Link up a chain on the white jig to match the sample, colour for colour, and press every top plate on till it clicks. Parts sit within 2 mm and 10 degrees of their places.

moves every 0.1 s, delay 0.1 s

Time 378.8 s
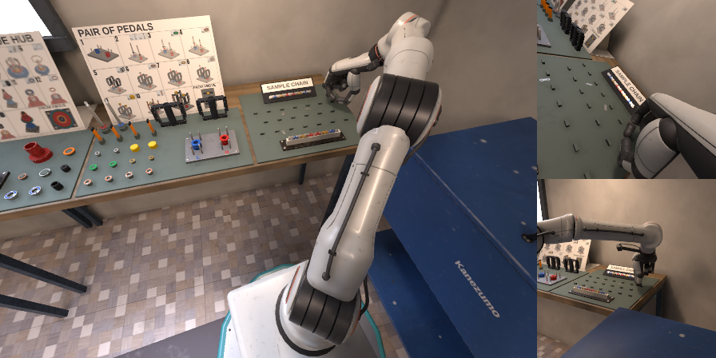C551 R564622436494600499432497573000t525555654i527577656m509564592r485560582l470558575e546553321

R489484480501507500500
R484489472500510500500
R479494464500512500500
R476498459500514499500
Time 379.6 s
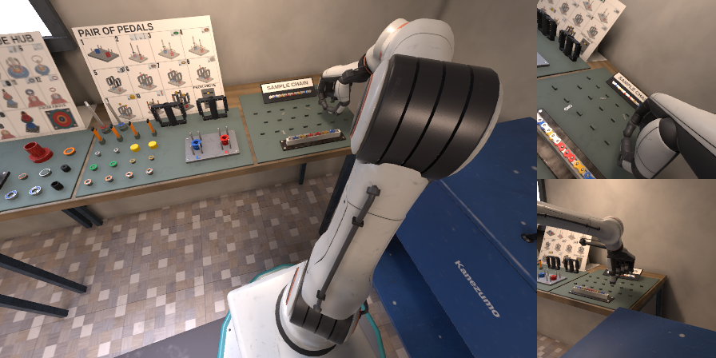C551 R548616409494600502461496592000t525555654i527577656m509564592r485560582l470558575e526532281

R479501465499511500500
R482501470499509500500
R486500477499506499500
R490500483499504499500
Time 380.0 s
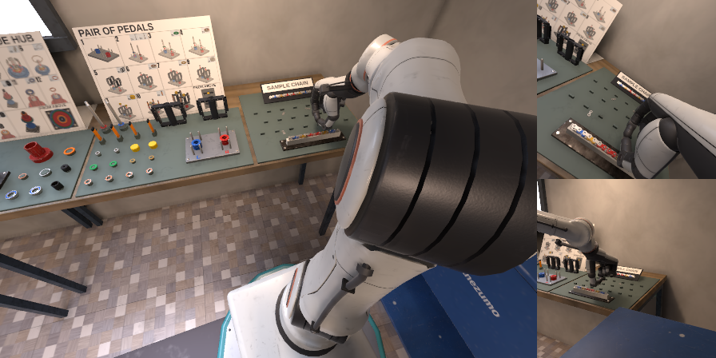C551 R540616395494600503477495597000t525555654i527577656m509564592r485560582l470558575e520531263

R494501491499502500500
hold
hold
hold
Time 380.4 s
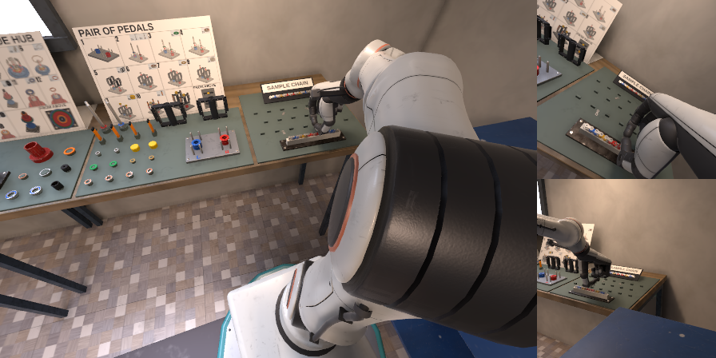C551 R538616392494600503480496598000t525555654i527577656m509564592r485560582l470558575e519531261

R498500499499500500500
hold
R497502498
R496505495
